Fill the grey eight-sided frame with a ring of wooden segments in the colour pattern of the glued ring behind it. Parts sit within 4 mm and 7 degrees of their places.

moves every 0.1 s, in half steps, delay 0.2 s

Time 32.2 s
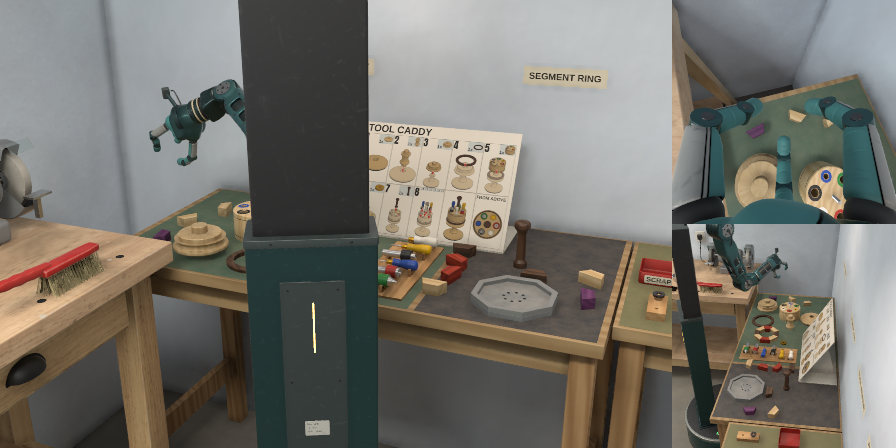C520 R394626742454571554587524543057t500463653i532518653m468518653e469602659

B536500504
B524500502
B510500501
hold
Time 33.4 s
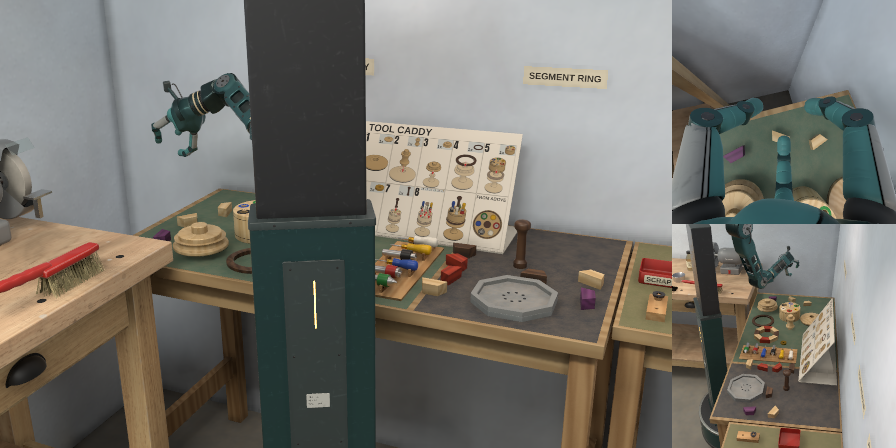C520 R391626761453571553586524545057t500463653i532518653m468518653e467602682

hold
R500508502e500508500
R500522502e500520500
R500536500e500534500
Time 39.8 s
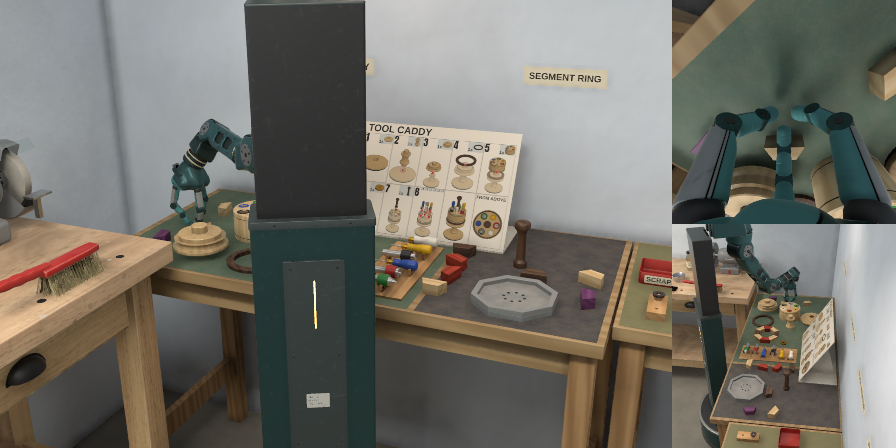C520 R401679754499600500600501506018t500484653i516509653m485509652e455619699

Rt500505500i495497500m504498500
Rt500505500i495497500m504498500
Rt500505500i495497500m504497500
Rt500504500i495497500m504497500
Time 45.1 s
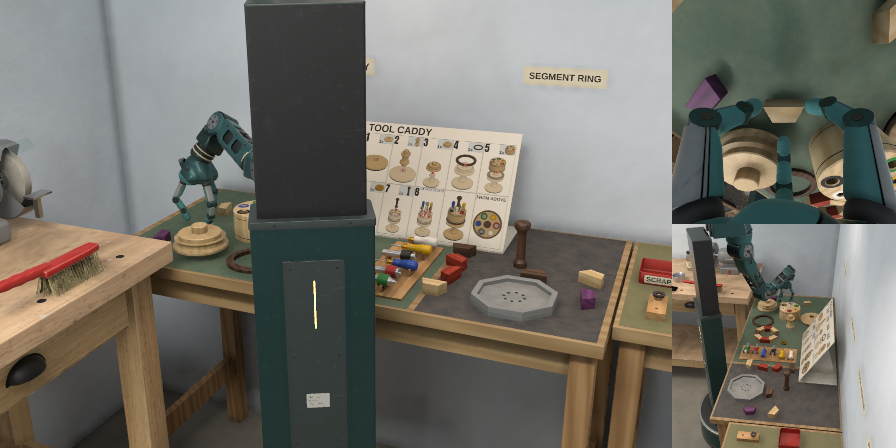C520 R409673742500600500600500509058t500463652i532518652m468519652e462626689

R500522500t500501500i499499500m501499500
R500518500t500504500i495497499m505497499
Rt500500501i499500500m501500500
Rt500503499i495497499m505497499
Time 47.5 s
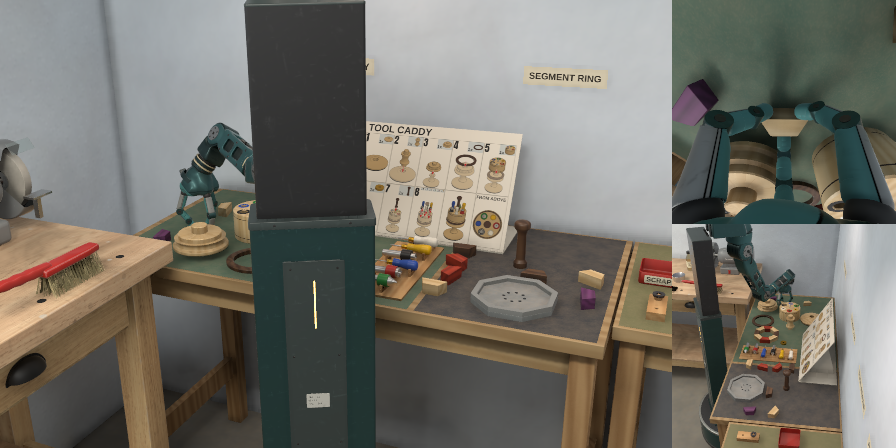C520 R409679742500600500600500509035t500476652i521512651m475514653e462627688

R512420502507502507500
R528410500514504514500
R548420503527506522500
R566438503537510525500
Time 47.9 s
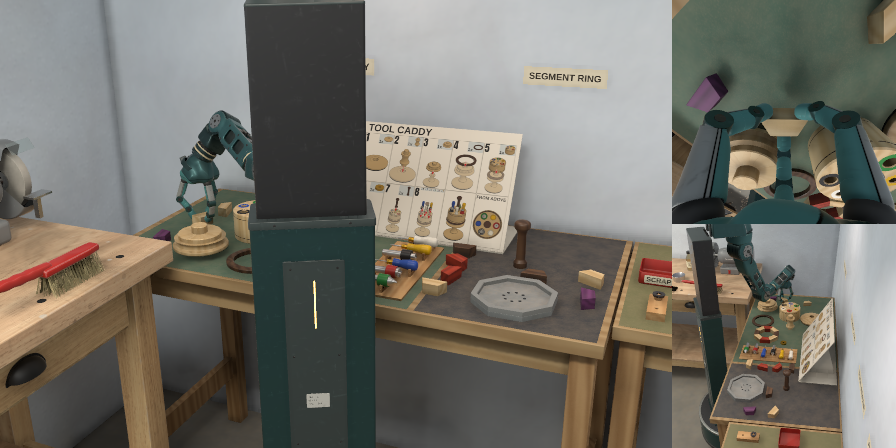C520 R410669742498600502600502508035t500476652i520512651m475514653e463627688

R585450501541514526500
R597458499543516524500
R605468498542520520500
R611476497538522515500
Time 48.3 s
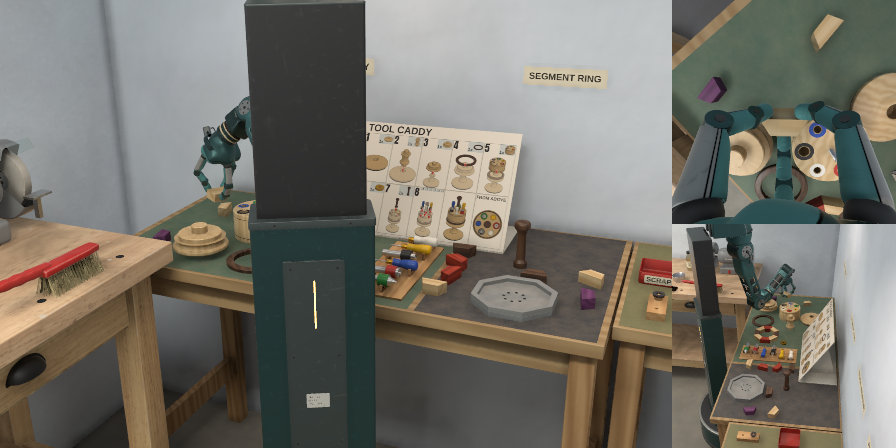C520 R423653744481594528598519504035t500476652i520512651m475514653e475633675

R618486496533526509500
R620496492526528504500
R621502488516530498500
R621504486507532495500
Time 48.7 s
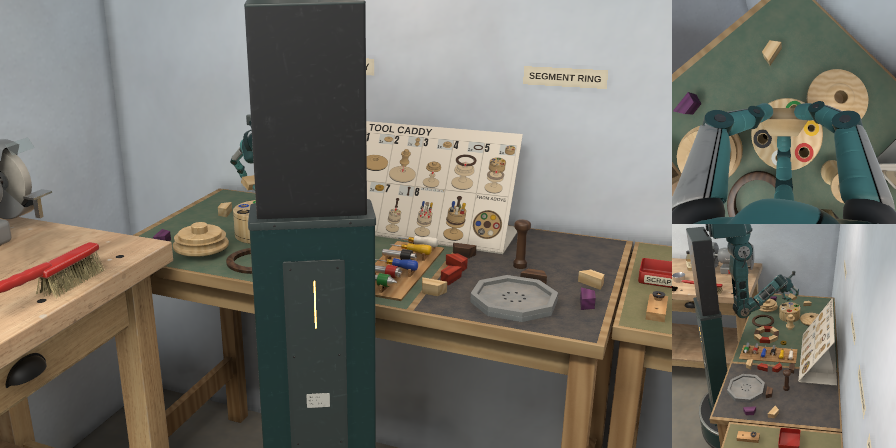C520 R447647744477580556595531495034t500476652i520512651m475514653e484636652

R622506482501532494500
R620506478499532494500
R619504474497534494500
R617502470497536495500
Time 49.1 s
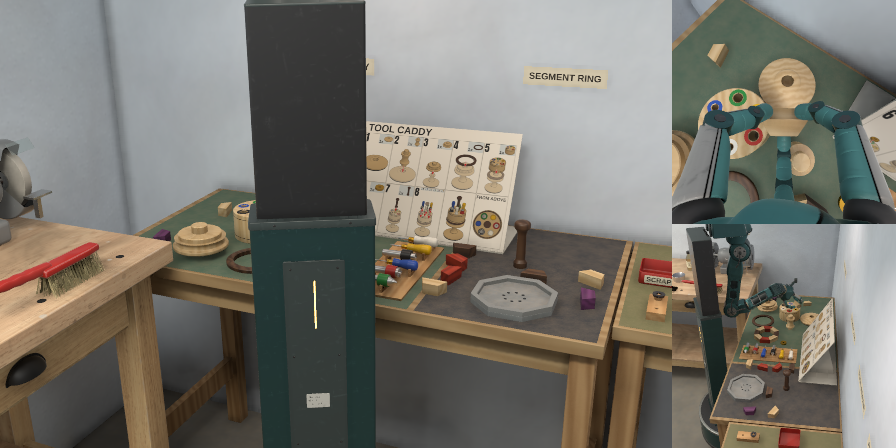C520 R470647742490575565593531479034t500476652i520512651m475514653e479634640

R616504465497536495500
R614504461495536493500
R615504455495538493500
R612504451495538493500
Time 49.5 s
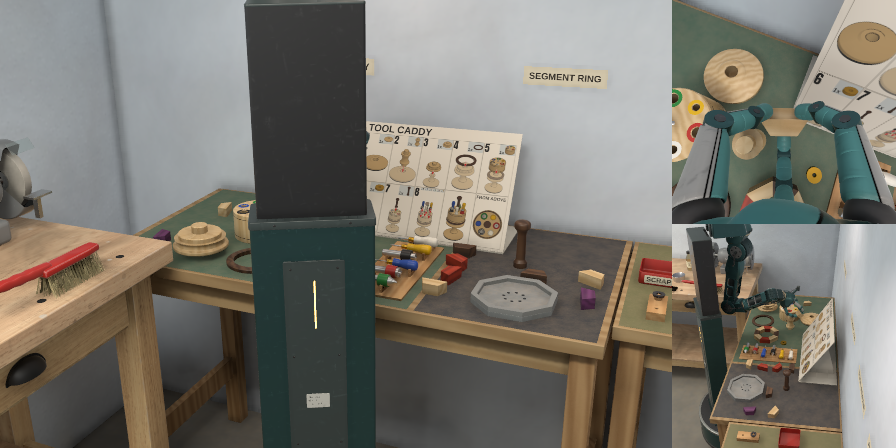C520 R499647735510576564585528454034t500476652i520512651m475514653e471633641

R610506446495538493500
R609508442495538495500
R606510436495538495500
R606508432495538493500
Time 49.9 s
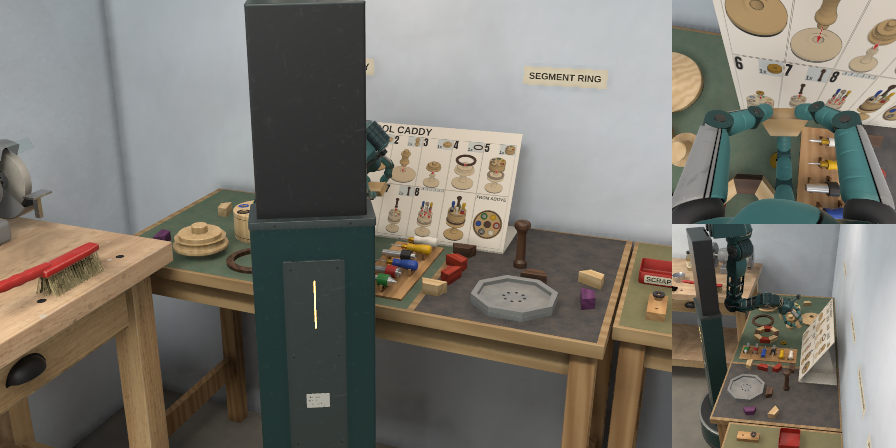C520 R521648725528577558572523435034t500476652i520512651m475514653e468634647

R603506427495536491500
R599506425495534493500
R600508419495534493500
R596508416493532493500
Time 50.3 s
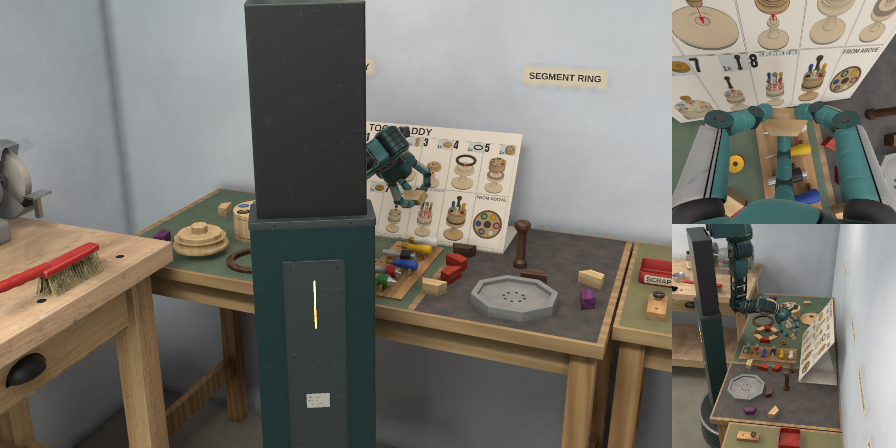C520 R547649709547576544550518415034t500476652i520512651m475514653e470635653

R593510412493532493500
R591512410493530495500
R587514407492528501500
R586516405489528509500
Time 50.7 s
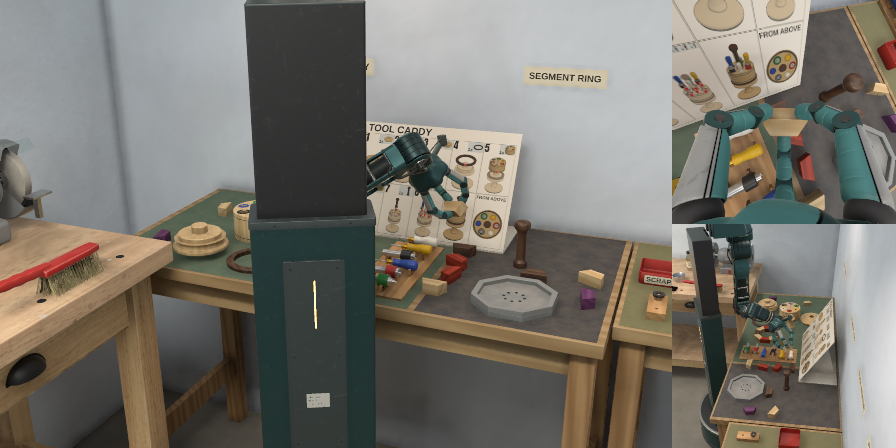C520 R565650693558575531532513406034t500476652i520512651m475514653e478636656

R581518406487526518500
R578520406488524529500
R571522409489522537500
R562522414492520543500
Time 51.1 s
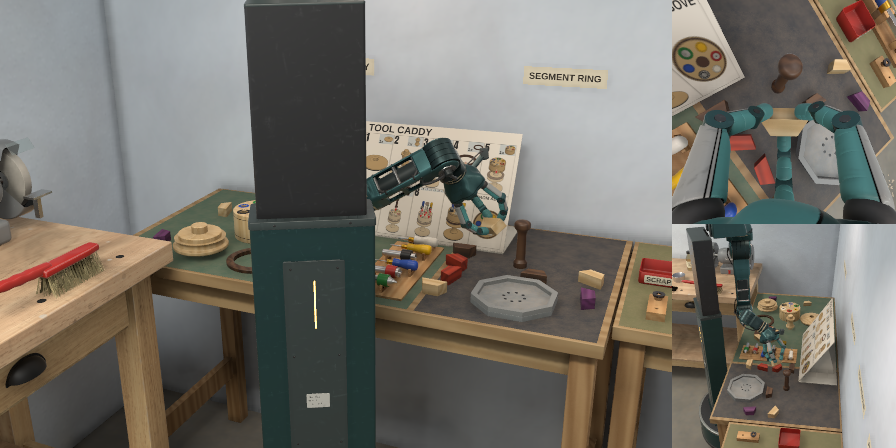C520 R586654670558580511510507401034t500476652i520512651m475514653e494635655

R555520421494518546500
R548520432496514546500
R538522443500512544500
R531524454501510538500
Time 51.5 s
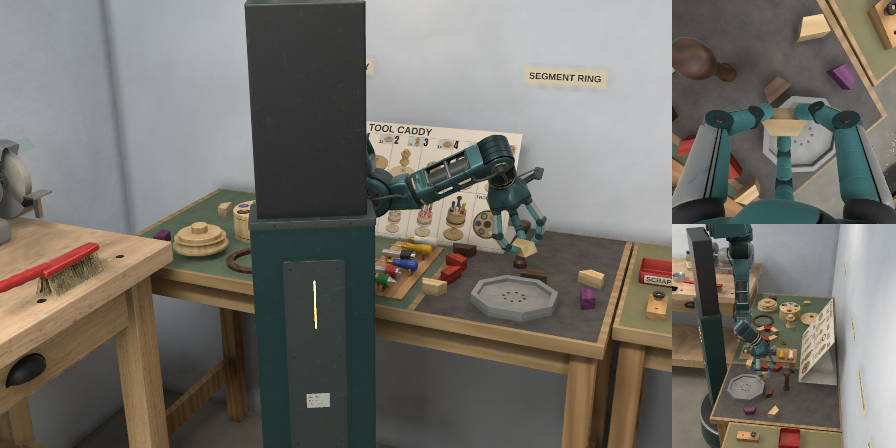C520 R600660651531595499494501400034t500476652i520512651m475514653e520627648

R521524465502506531500
R513522476503504523500
R506520487500504514500
R503516494499502508500
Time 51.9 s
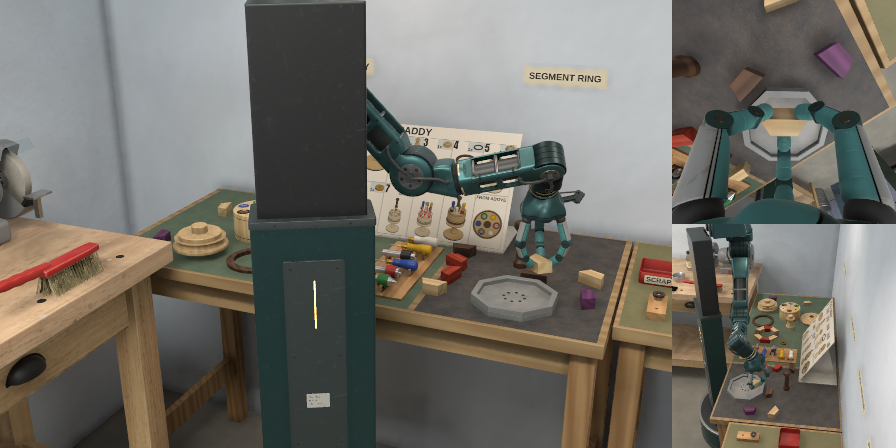C520 R606664641505600498487498401034t500476652i520512651m475514653e539613641

R500510498
hold
R500502500500500500500
hold
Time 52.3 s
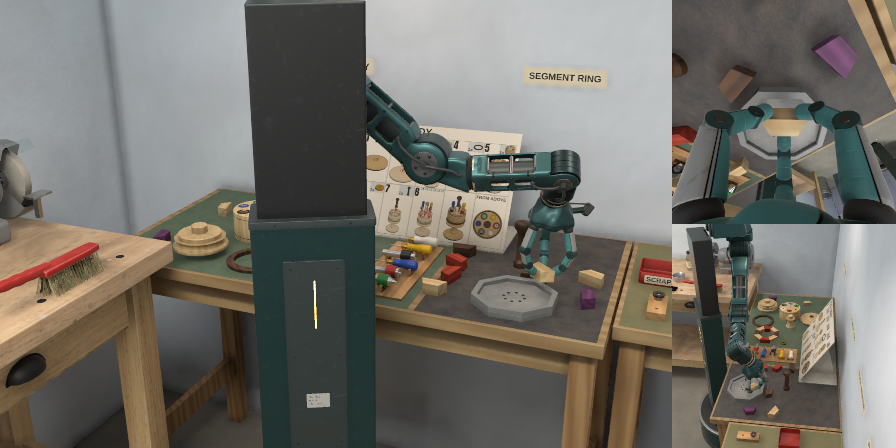C520 R607668638494600498485498401034t500476652i520512651m475514653e544608639

hold
R494500503500502500500
R487502504
R489504505502502500500
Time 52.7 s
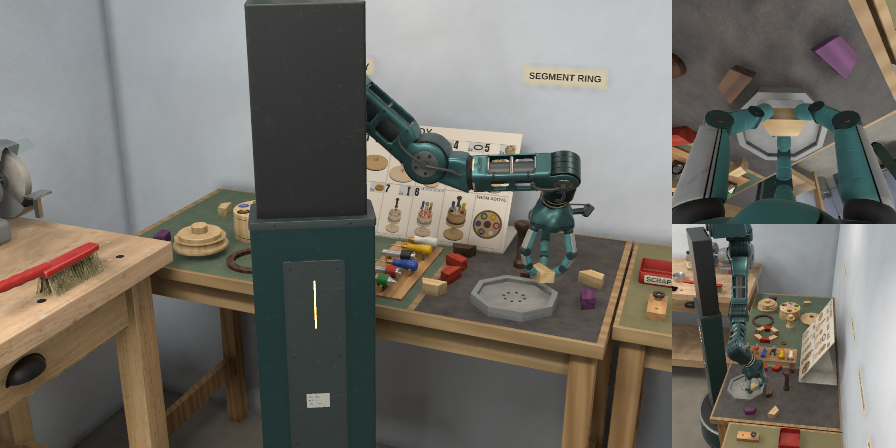C520 R607668638494600498485498401034t500476652i520512651m475514653e544607639

R496506501
R500514500
R500520500
R500524500
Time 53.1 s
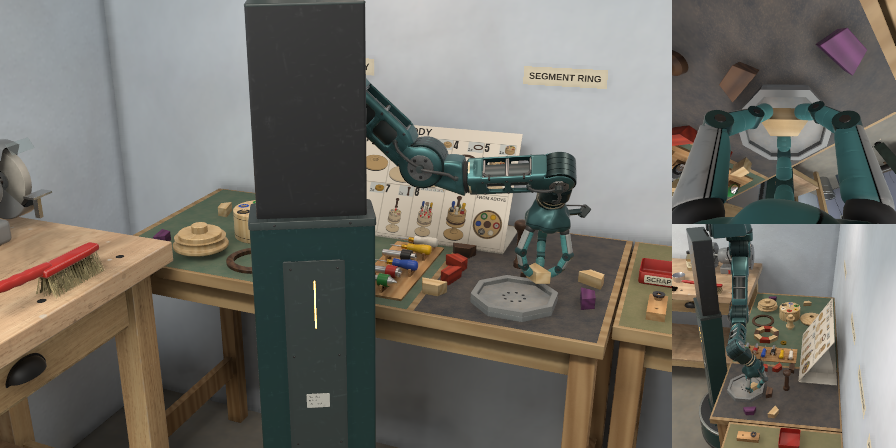C520 R605669639494600499484498401034t500476652i520512651m475514653e542610640

R500522500
R500518500
R502514500
R504510501
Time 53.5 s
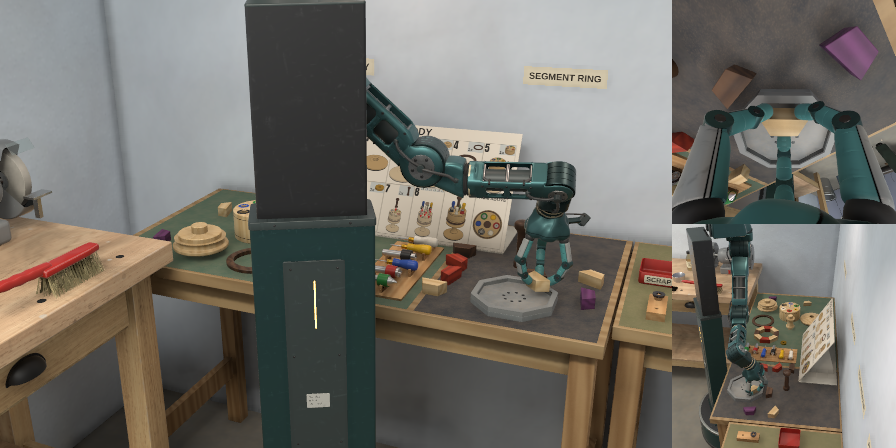C520 R605674639494600499484498401034t500476652i520512651m475514653e543609640

R504508503
R504504503
R504502503
hold
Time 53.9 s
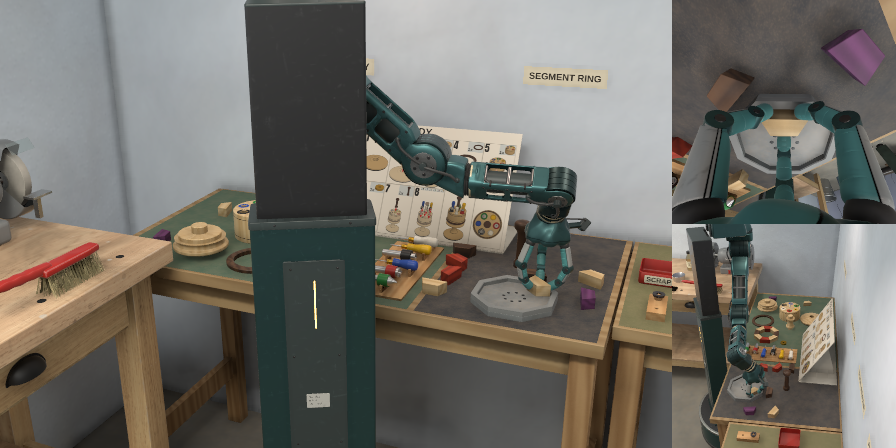C520 R606677639494600499484498401034t500476652i520512651m475514653e544608639

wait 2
Rt500500499i499500500m506497498
Rt500495500i504502501m501499499
Rt500492500i507504501m498501499
Rt500493501i507504501
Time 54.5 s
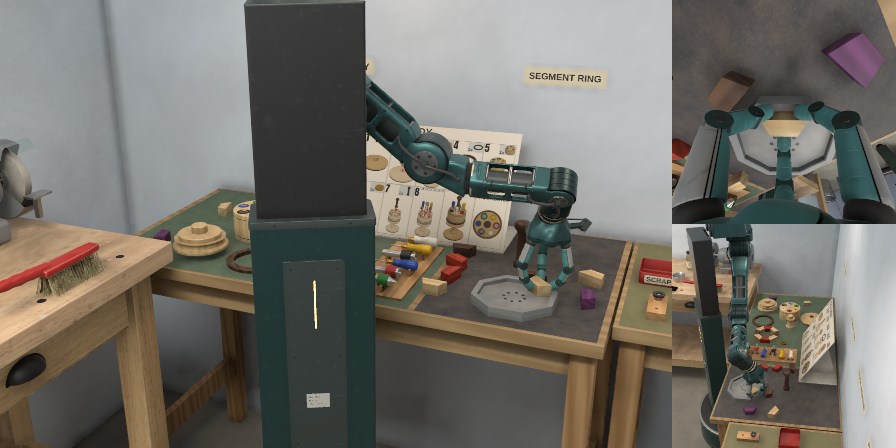C520 R607677639494600499484498401034t500476652i520512651m475515653e544607640

Ri507504502m498501500
R500498500t500497500i508505501m497502500
R500478498t500494500i512507501m495503500
R500458500500500498500i511506500
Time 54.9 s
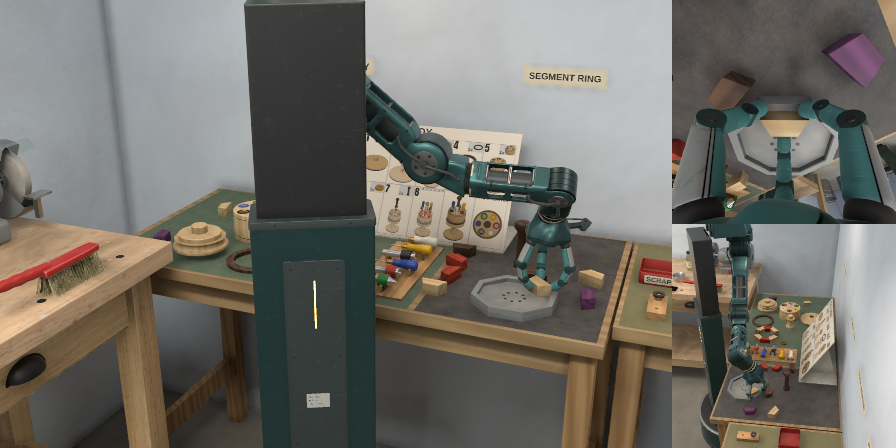C520 R607677639494600499484498401045t500468652i525515652m473516652e544608640

R502450502498500488500i503502500
R501452504495500475500i498499500
R501460506493500461500
R501470508492502453500
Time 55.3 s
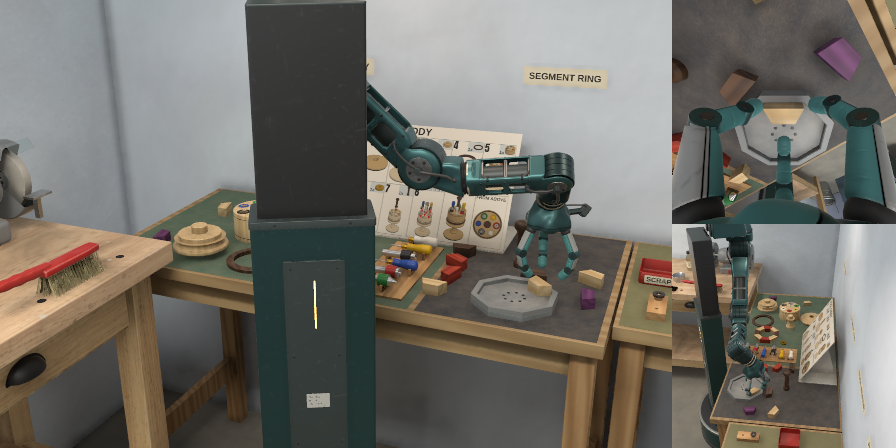C520 R607669639498600499484498401060t500463652i536521652m468518652e541611640

R505478511489502446500
R510482514486502442500
R515490520482504443500
R525494526478508451500
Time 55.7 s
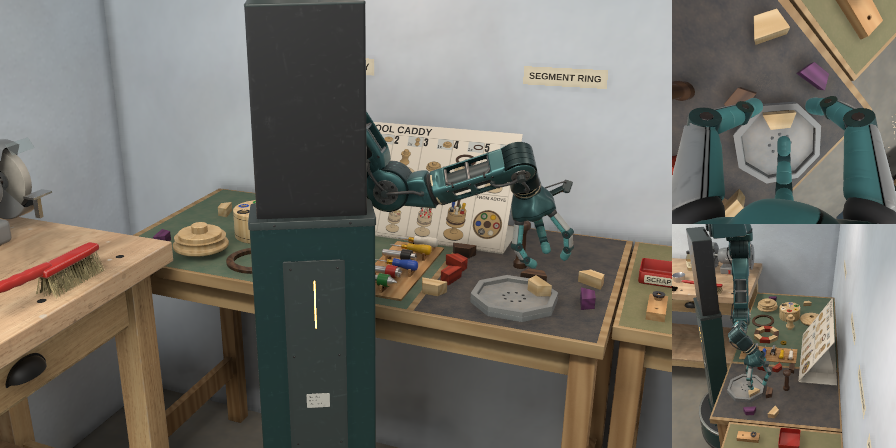C520 R609662641537593491482498402058t500463652i533519652m468519652e525624645

R543498540476514472500
R563500555473522494500
R574502563473526508500
R574504561476524513500
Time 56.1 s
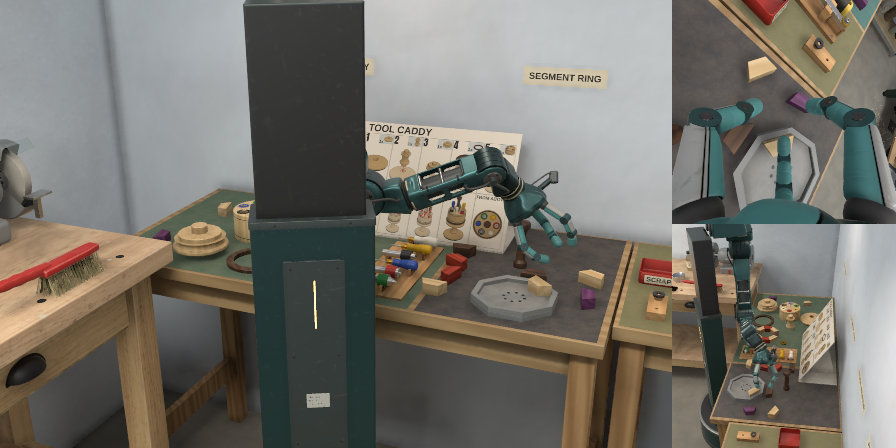C520 R615660646560577476475490404058t500463652i533519652m468519652e513630652

R560508551486520514500
R542512536494516515500
R525514522498510512500
R513516510501504508500
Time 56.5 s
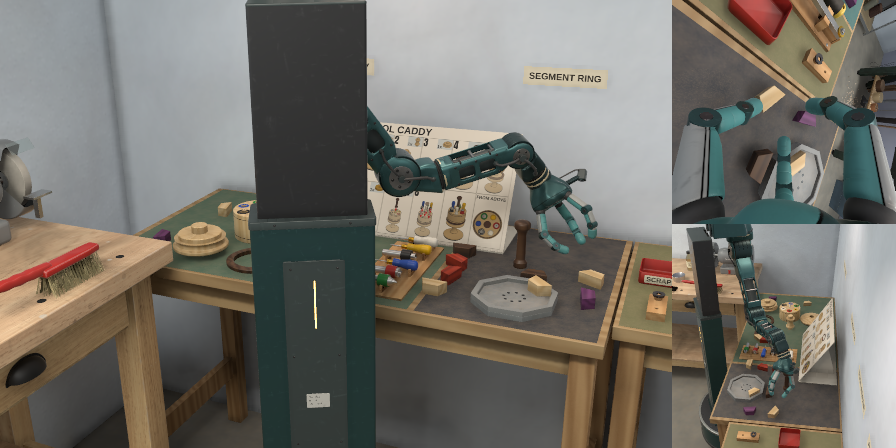C520 R630661658547575453460471413058t500463652i533519652m468519652e530621662

R503510505
R502502502502500500500
hold
R498500498
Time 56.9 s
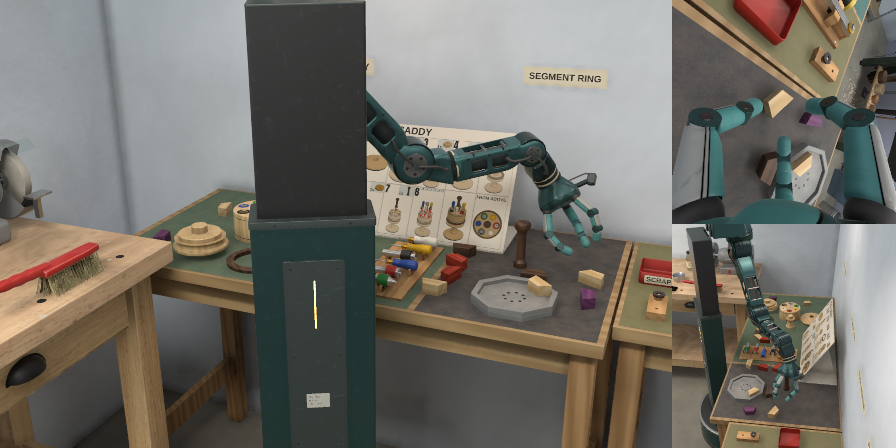C520 R634664662540577451458468415058t500463652i533519652m468519652e538616665

R501502496
R505512493
R510524485500502500500
R515534480502504500500
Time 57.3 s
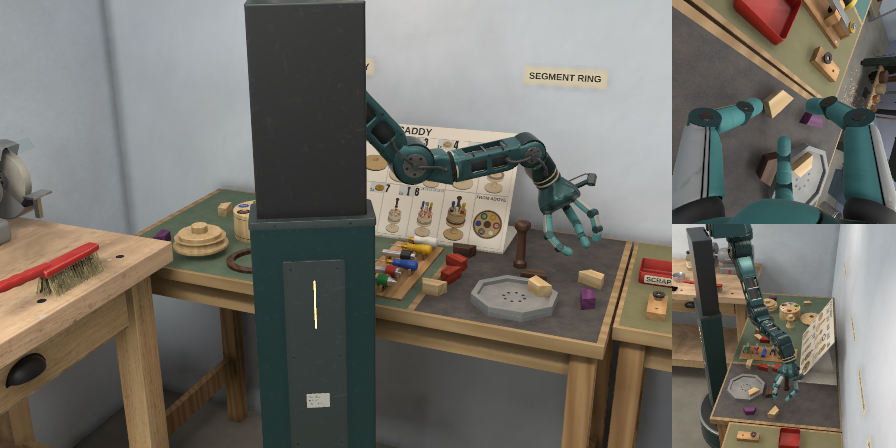C520 R634665661540577451458468415058t500463652i533519652m468519652e538616665

R519538476t500502500i498499500m502499500
R520538474i497498500
R517536476t500504499i494496498m506497498
R515530482t500504500i497498500m503498500
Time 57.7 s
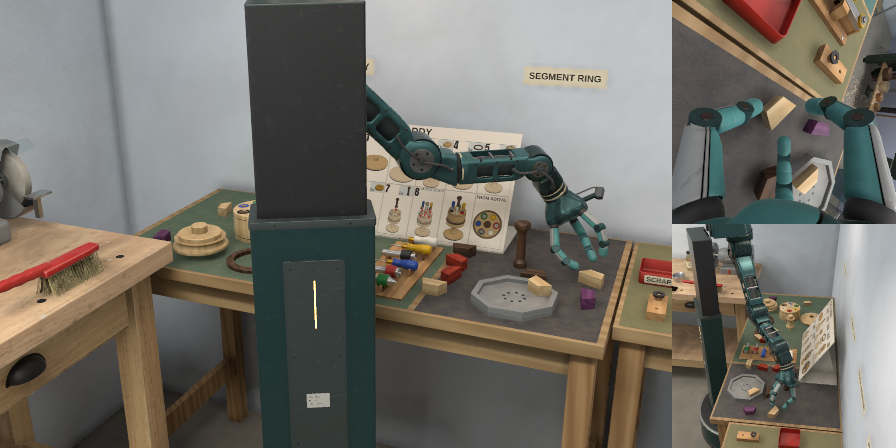C520 R637671657539578451456469416058t500463652i532519652m468518652e541613663

R510520485t500504500i497498500m503498500
R505510493t500500501i500500501m500500501
Rt500503499i494497499m505497499
Rt500501500i499499500m501500500
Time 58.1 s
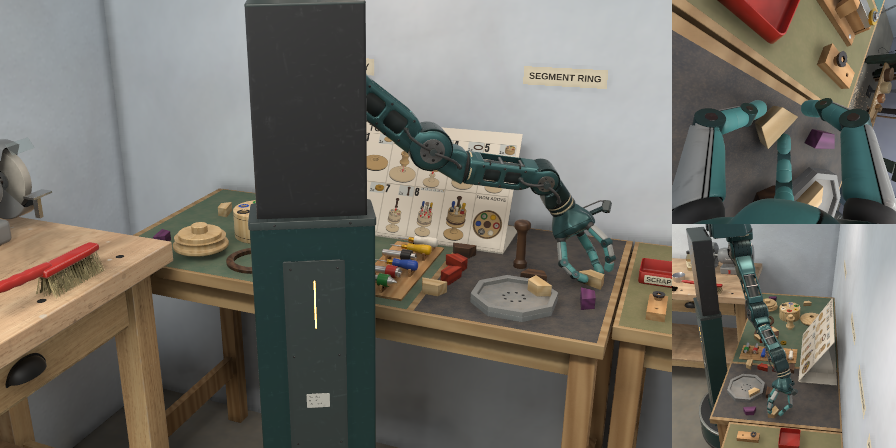C520 R640678653539578451456469416047t500468652i527516652m473516652e547607661

Rt500505499i495497499m505497499
Rt500503501i498499501m502499501
Rt500508501i493496501m507496501
Rt500508501i495497501
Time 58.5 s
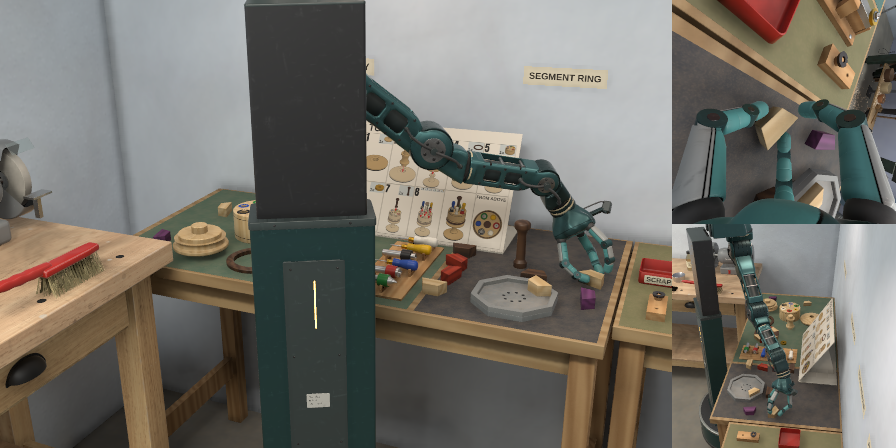C520 R640678653539578451456469416040t500471652i524514652m476514651e547607661

Rt500504499i495497498m505497498
Rt500504497i493496496m507496496
Rt500504497i495497497
Rt500507498i495497499m508496498
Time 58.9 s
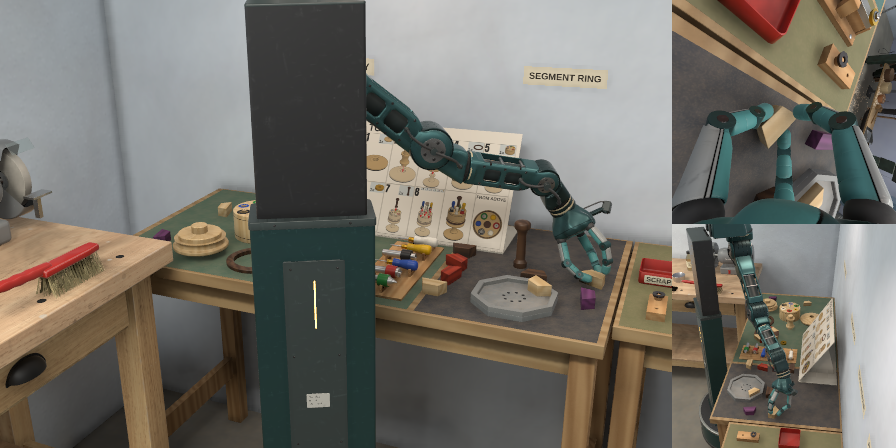C520 R640678653539578451456469416029t500476653i518510652m479512652e547607661

hold
hold
hold
R500482500
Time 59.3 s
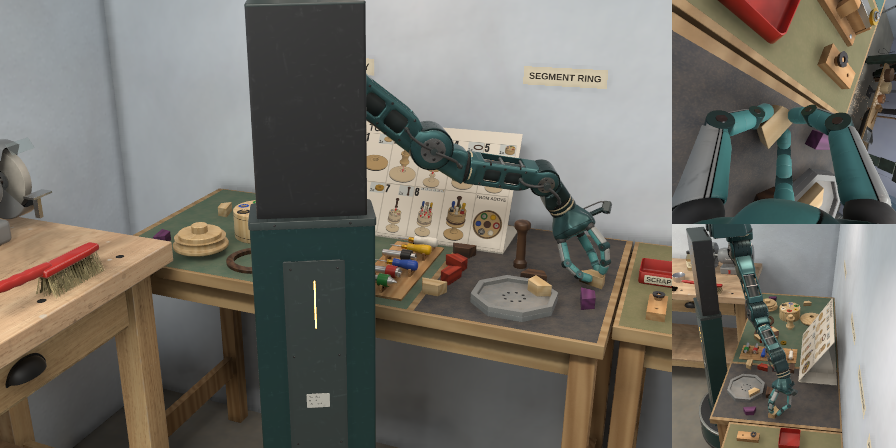C520 R640678653539578451456469416024t500477652i512507650m480512653e547607661

R500460500
R496432499498500500500
R488414496494502497500
R473416490487504490500
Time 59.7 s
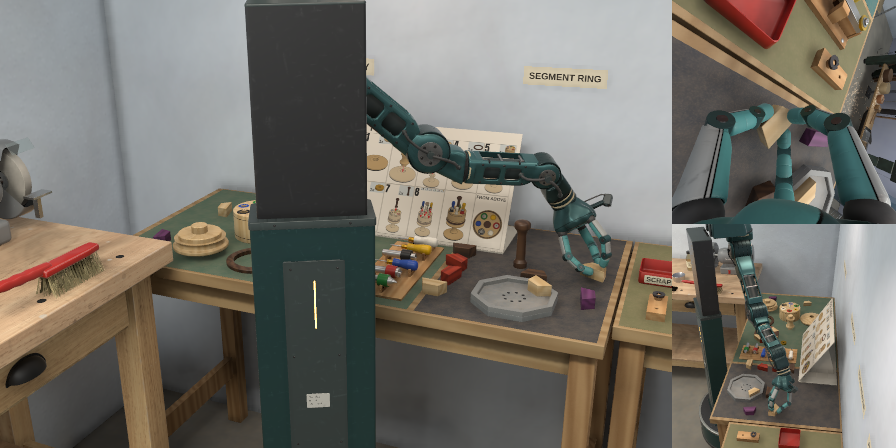C520 R640672653539578451456469416023t500477652i512507650m480512653e546608661

R452430483482506487500
R427454474483510490500
R410476465489514492500
R399492458494516497500
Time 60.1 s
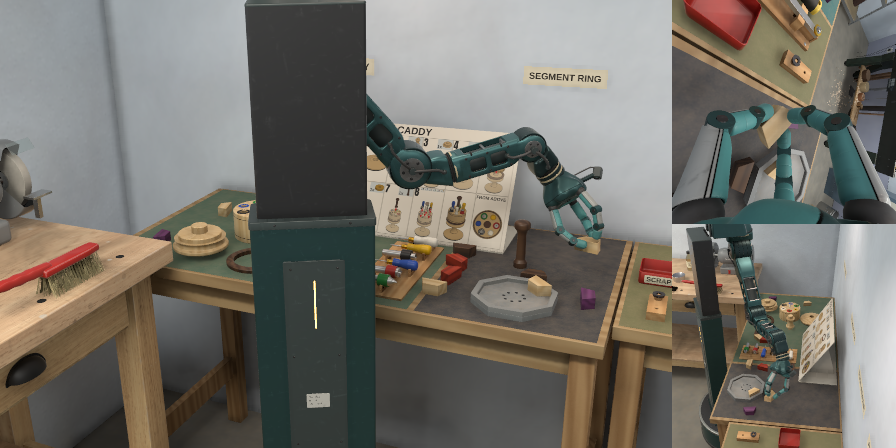C520 R634657651543571444453465419023t500477652i512507650m480512653e536617662

R393498455500516502500
R389502455504518503500
R387504452506520503500
R387510452507520505500
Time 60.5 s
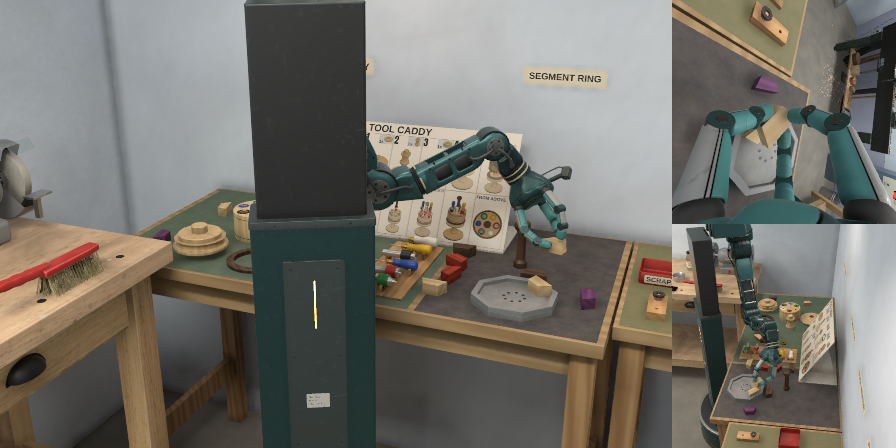C520 R610653641537568437443464426023t500477652i512507650m480512653e519628660

R391520455509520507500
R408536461511516508500
R433548471513512506500
R460548482509508505500
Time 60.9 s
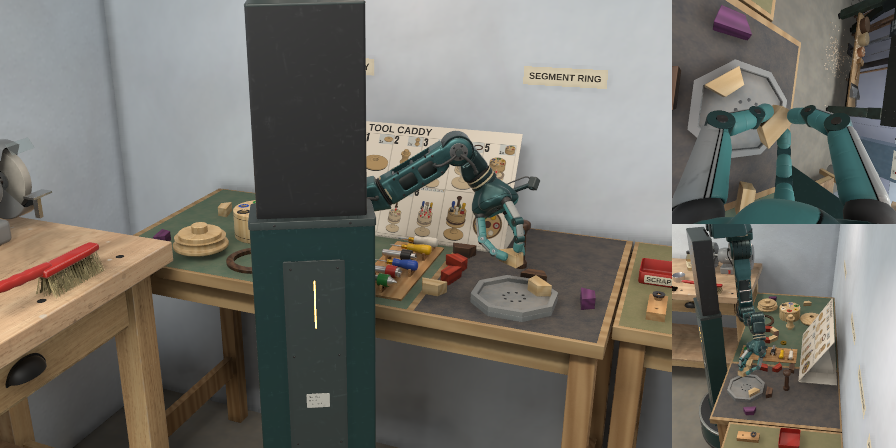C520 R589655632528573437435466432023t500477652i512507650m480512653e501634656

R483538492504506503500
R494522497
hold
hold
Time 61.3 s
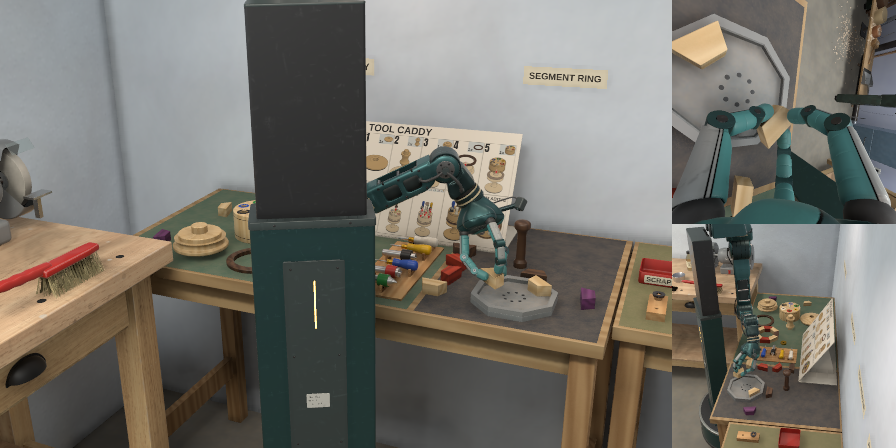C520 R579665628521578441432469434023t500477652i512507650m480512653e492635656

hold
R500506500
R502514500
R500520500
R500524500
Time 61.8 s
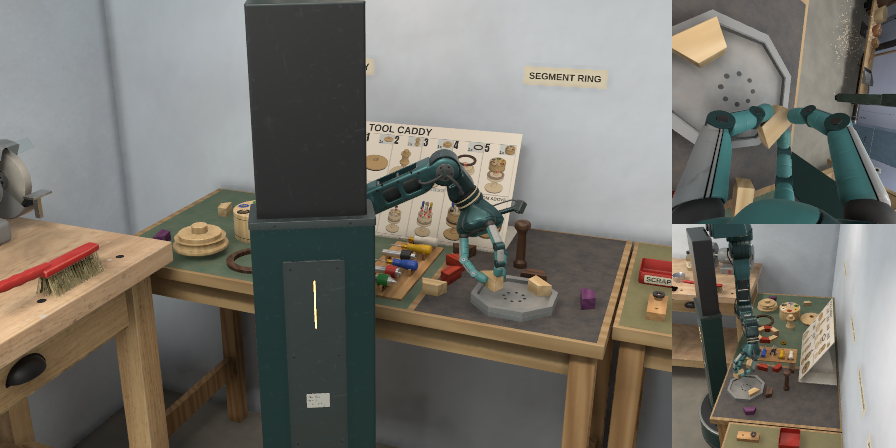C520 R578667628521578441431468435023t500477652i512507650m480512653e491635656

R500524500m508495496
R500522500
R498518500
R498516500
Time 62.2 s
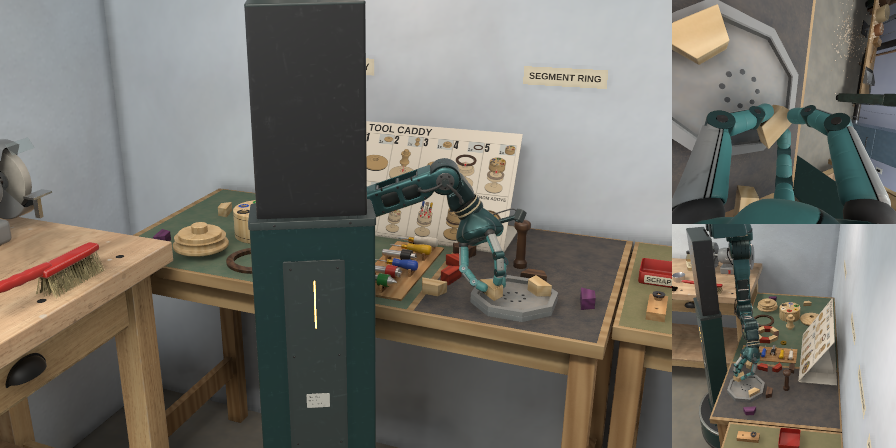C520 R579672628521578441431468435023t500477652i512507650m480511653e490635656

R498512498
R496508497
R494504499
R494502499
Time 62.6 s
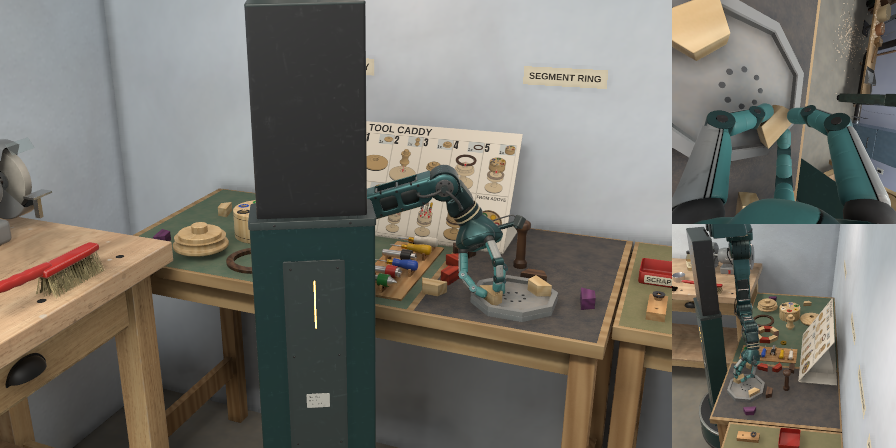C520 R578675627521578441431468435023t500477653i512507650m480511652e489635656

hold
hold
hold
Rt500503499m504498499
R500498500t500499500m501500500
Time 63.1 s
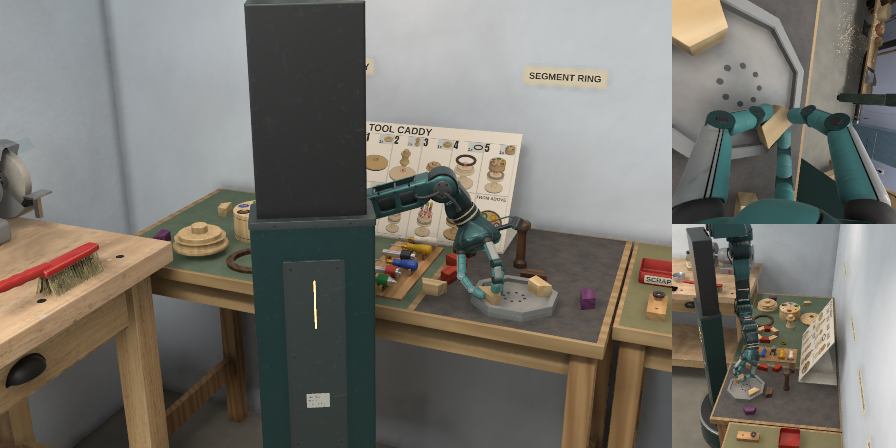C520 R577675627521578441431469435023t500477653i512507650m480511652e488636656

Ri501501500m499500500
Rt500499500i502501500m499501500
Rt500498499i503502500m498501499
Rt500497499i503502500m498501499
Rt500495500i509505502m495503500
Rt500497500i509505502m497502500
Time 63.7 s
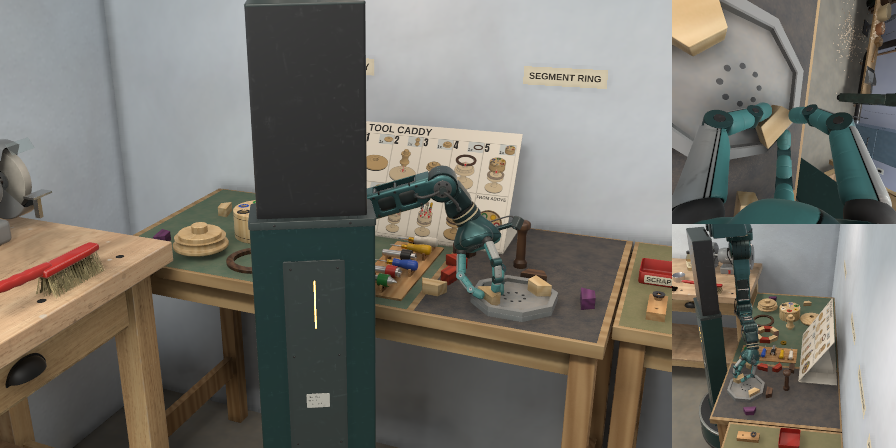C520 R577675627521578441431468435028t500474652i514508650m478513652e488636656

Ri508505502
Ri505503501m498501500
R500488500t500495501i507504501m493504501
R500464500t500492501i509505501m489506501
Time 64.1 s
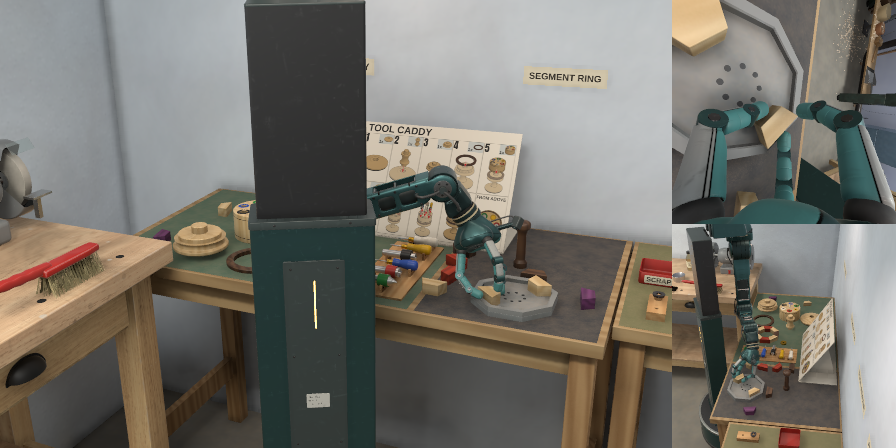C520 R577675627521578441431468435039t500470652i523513652m476514652e488636656

R497438510505500491500t500493500m493504500
R486424528515502478500
R476436545525504467500i502501500
R470468556532506460500
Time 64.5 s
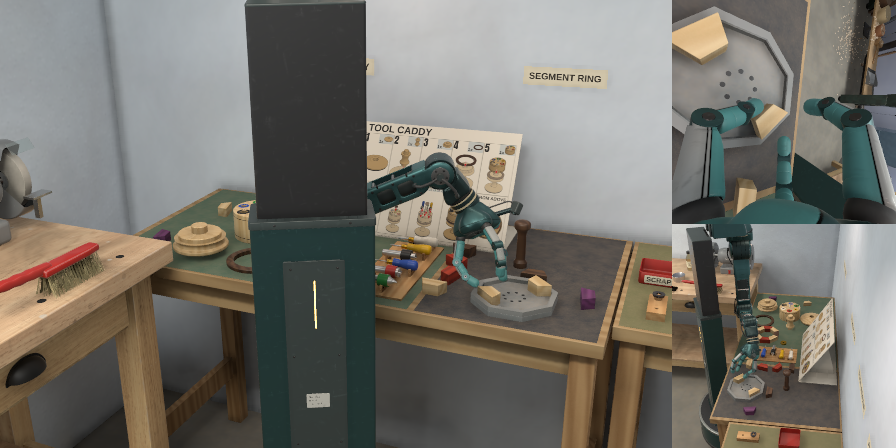C520 R577666629525578443430474434057t500463653i531518653m467519653e488636656

R469492562540508459500
R469500564546508462500m501500500
R471502565551508469500
R471504565556508477500
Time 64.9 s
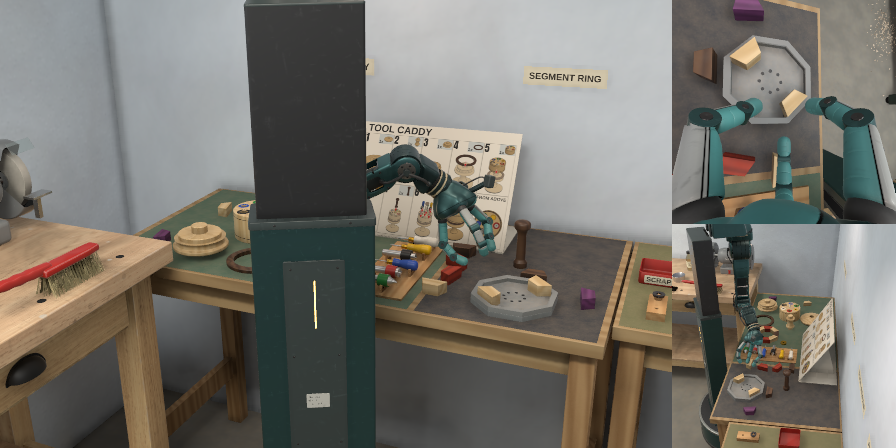C520 R571659642545581463425513436059t500462652i532519653m467519652e472635657

R476506557551510497500
R484510544539508524500
R492514531527506542500
R497518522517506551500
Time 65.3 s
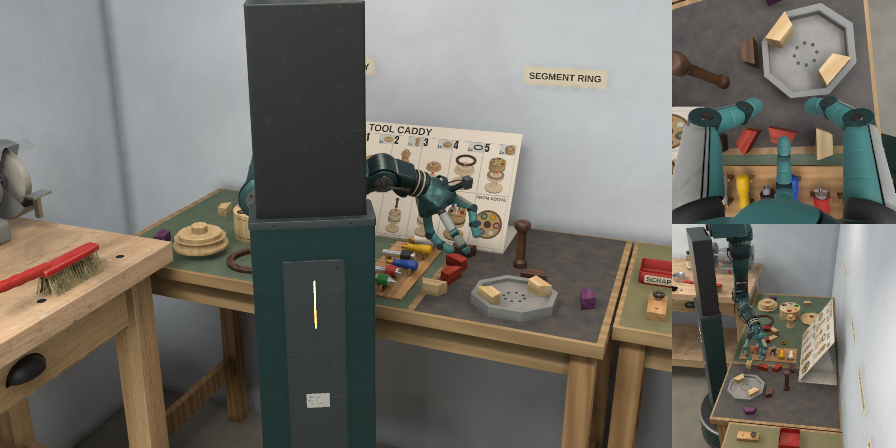C520 R565660656551586491422541452058t500462652i532519653m468519652e458632659

R498520516511506550500
R498520514506504547500
R499518510501504538500
R499520506500502526500
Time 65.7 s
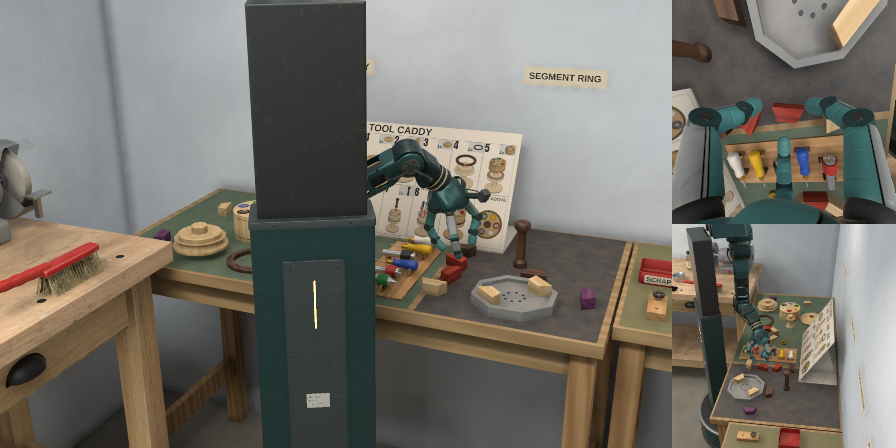C520 R564665661518598500410516460058t500462652i532519653m468519652e474635657

R499516504500500516500
R500508502499500506500
hold
hold
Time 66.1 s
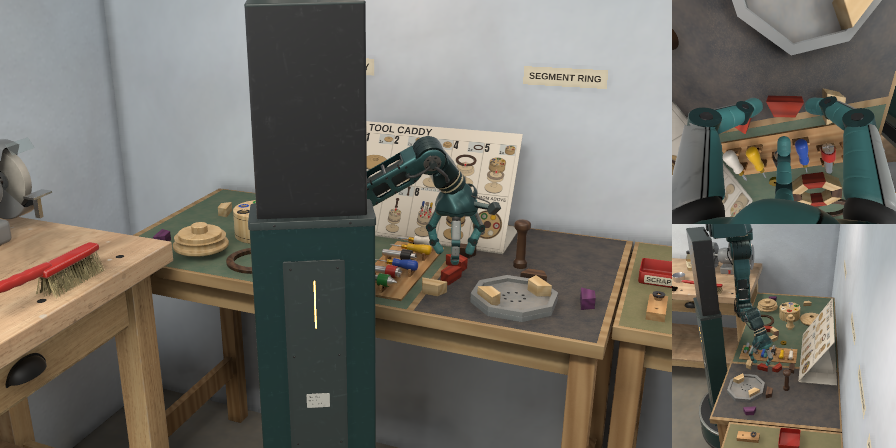C520 R563668662500600500408500461058t500462652i532519653m468519652e485636656

hold
R500508498500502500500
R500520498500504500500
R498528498500504500500
